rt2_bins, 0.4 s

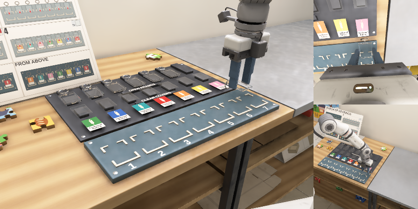R 585 -175 35, 3 -2 -100, 36 -93 3, 39. Camera 0 197 317, 85 -23 -47, -24 -97 2

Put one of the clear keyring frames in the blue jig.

0 103 119 120 128 128 128 170
